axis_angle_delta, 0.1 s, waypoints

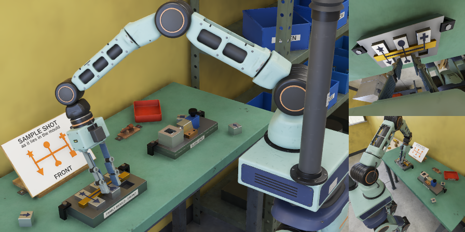R 440 295 72, -41 0 -91, -2 -100 1, 33. Base. Camera -508 1223 987, 53 -70 -47, -80 -60 -3

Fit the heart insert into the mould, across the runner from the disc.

position: 0.0 0.0 -0.2; gripper: 2.3
base: 0.0 0.0 0.0
